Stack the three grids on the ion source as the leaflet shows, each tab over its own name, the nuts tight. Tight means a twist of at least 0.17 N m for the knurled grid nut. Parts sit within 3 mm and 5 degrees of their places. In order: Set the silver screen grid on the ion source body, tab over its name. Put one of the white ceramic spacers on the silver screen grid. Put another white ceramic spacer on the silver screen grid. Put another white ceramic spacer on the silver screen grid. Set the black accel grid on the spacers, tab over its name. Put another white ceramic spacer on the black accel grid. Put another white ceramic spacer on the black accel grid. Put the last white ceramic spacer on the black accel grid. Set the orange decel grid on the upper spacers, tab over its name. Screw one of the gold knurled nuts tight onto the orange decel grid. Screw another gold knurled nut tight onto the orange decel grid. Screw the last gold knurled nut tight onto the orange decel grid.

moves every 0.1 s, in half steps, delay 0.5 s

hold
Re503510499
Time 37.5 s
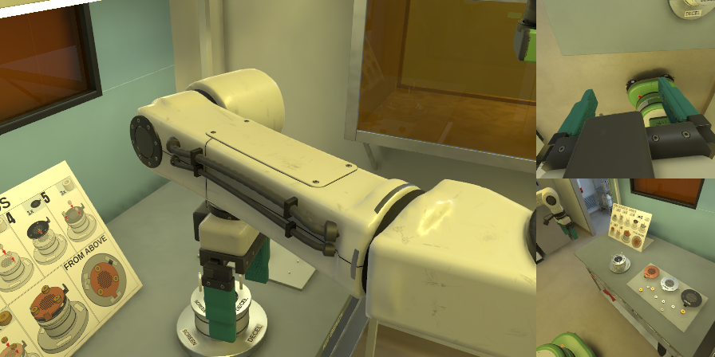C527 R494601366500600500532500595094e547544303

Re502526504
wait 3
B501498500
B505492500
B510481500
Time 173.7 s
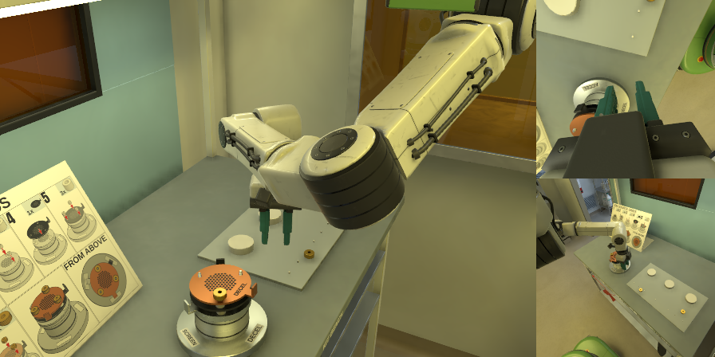C527 R506642462499600500600501502031e525569382

R539526558500462500500
R535536553500464500500
R531552545500470500500
R522560533500478500500
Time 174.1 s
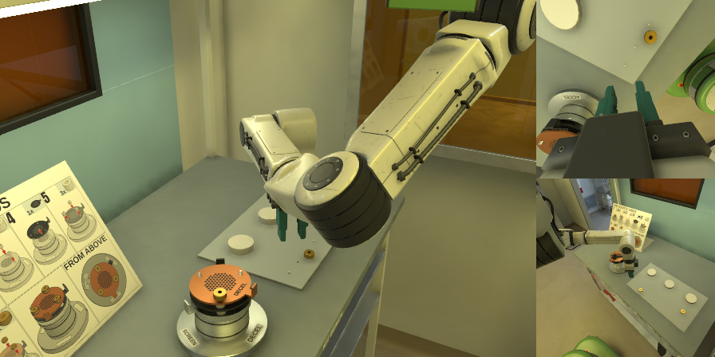C527 R515648474499600500595501530031e525582393

R511560516
R502546504
R500522500
hold
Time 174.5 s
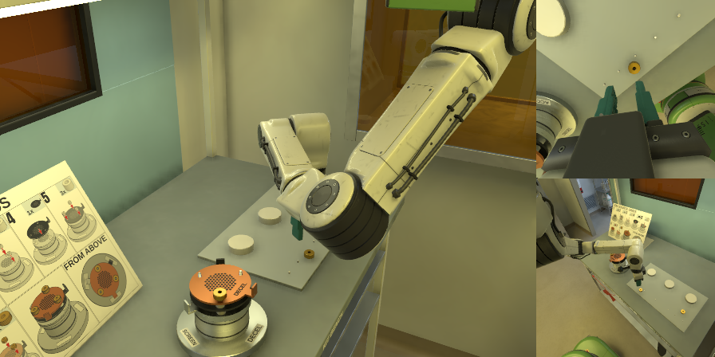C527 R522656486500600499584500554031e528594403

R500498500500498500500
hold
hold
R500508500
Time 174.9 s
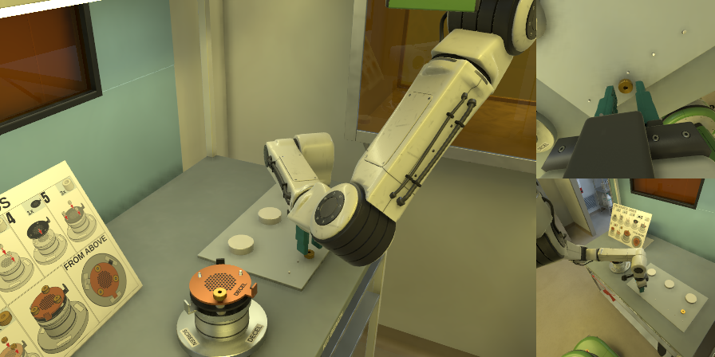C527 R523666488500600499582501558031e531598406

R500518500
R500520500503500499500
R500516500
R500508500500500500500
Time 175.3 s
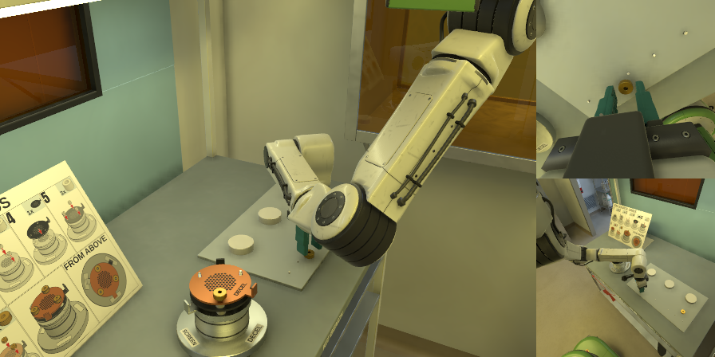C527 R523665488500600499581501559031e531598406

hold
hold
R500500500500500500485
hold
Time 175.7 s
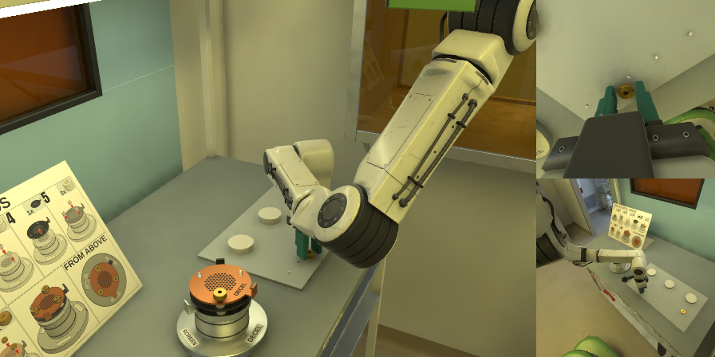C527 R523669488500600500581500559031e532598406

hold
hold
hold
hold
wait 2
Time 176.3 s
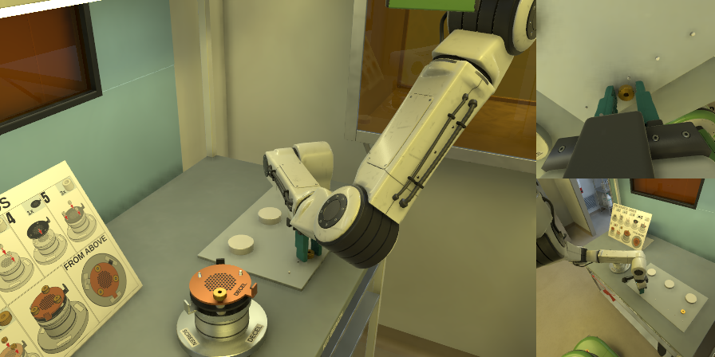C527 R523670488500600500581500559029e532599406

R500476500
R499450497
R494430494500492500500
R489424488500482500500
R479442480500472500500
R474470477500464500500
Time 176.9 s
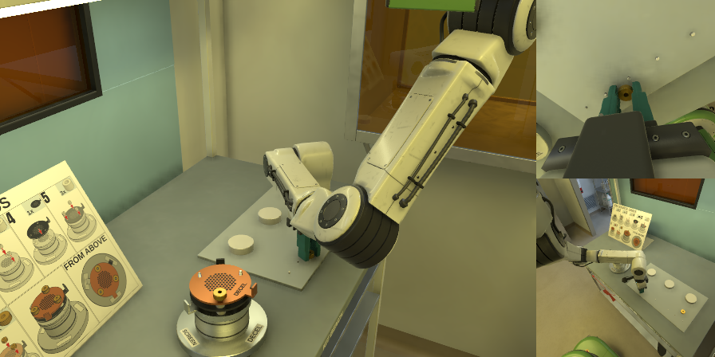C527 R523669488500600500581500559022e532598406

R473484476498460499500
R473484476500460500500
R472482473500462500500
R472484473500462500500
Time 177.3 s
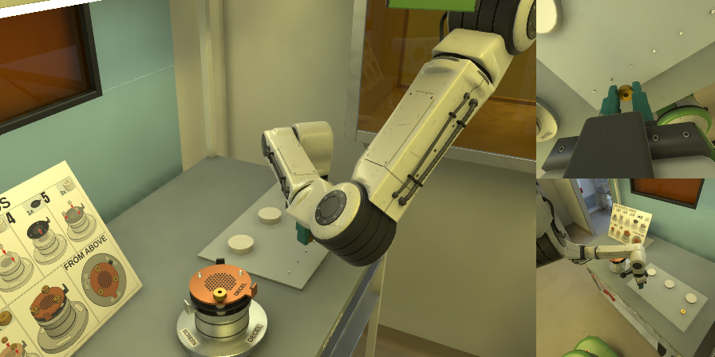C527 R522655486500600500575500566022e531596403

R471484475500462500500
R473484476500462500500
R474484474500462500500
R472484473499460502500e499490487
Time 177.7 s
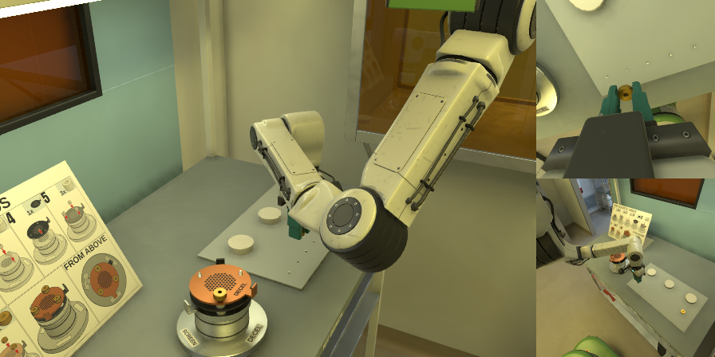C527 R516650481500600500553500585022e536597399

R473484476497462501500e487480483
R471482475500462500500e492484486
R473484476500462500500e490480482
R472484473500462500500e490480482
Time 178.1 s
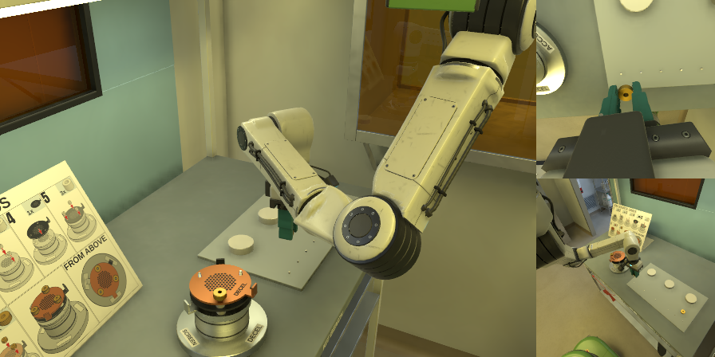C527 R510647475500600501527499596022e540599398

R471482475500462500500e495484485
R474482474500460500500e492478483
R474484474500462500500e493482484
R473484476500462500500e499492490
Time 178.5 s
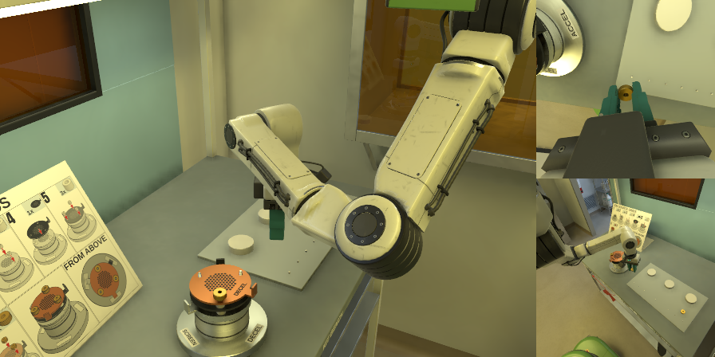C527 R504644469500600500498500600022e538594394

R471484475500462500500e492482486
R473484476500462500500e491478485
R473486476500462500500e499490490
R473486476500462500500e503498495
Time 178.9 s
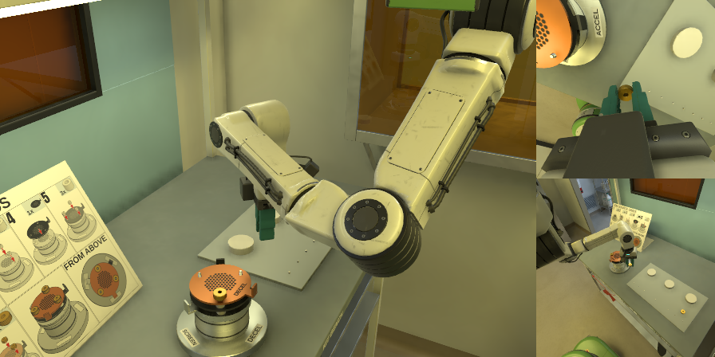C527 R498640464500600500469500595022e536590391

R474490474500462500500e496484488
R474492474500460500500e492480486
R471496475500460500500e498492492
R471498475500462500500
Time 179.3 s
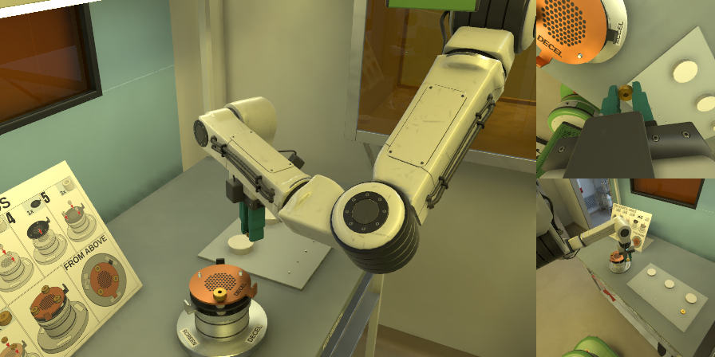C527 R492637458500600500443500582022e535588388

R474500474499462502500
R474500474499462502500
R471498475500462500500
R473500476500462500500
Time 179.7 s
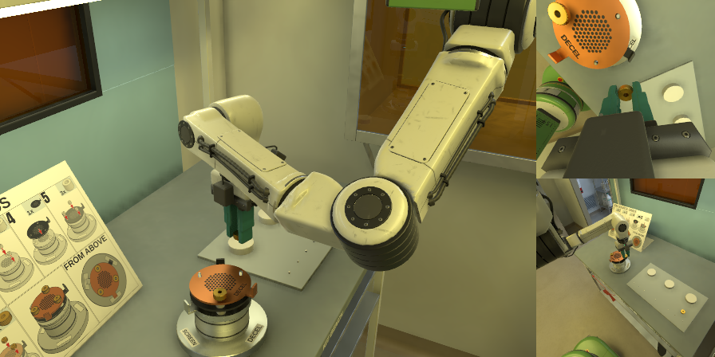C527 R486635453500600500422500562022e534585386

R473500476499462502500e502502501
R472502473499462502500
R472504473500462500500
R474510477500462500500
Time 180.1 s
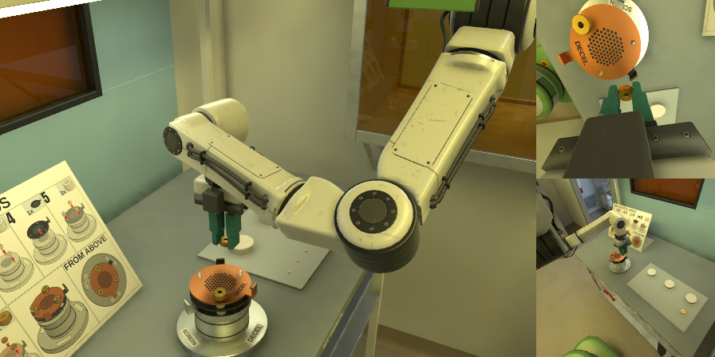C527 R480635447500600500407500537022e536587387

R480524483500470500500
R487534487499482502500e506510506
R494524494499492502500e504506500
Re503502499
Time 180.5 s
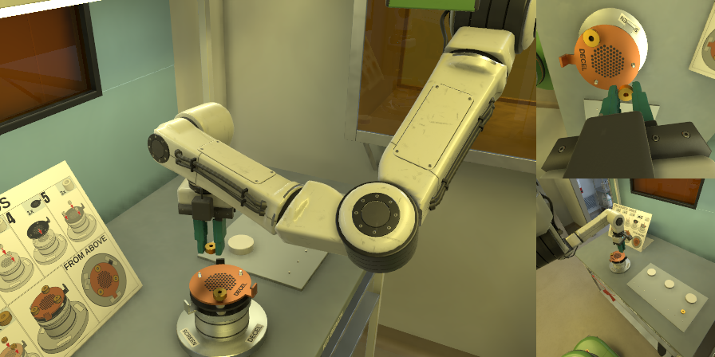C527 R474635441500600500400500509022e536588388

R500500500
hold
hold
R502504501503500499500
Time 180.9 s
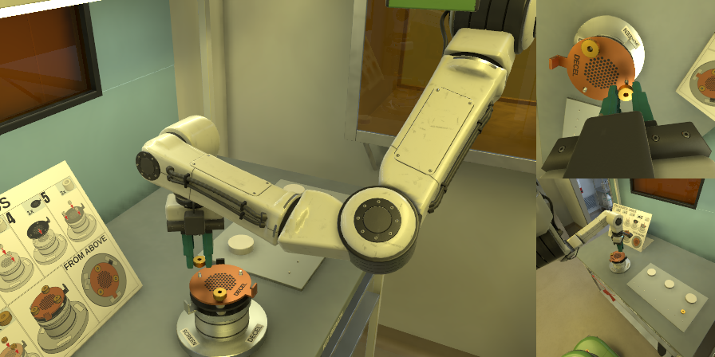C527 R470641438500600499401500490022e537590389

R502510501
R500512500
R500510500
hold
hold
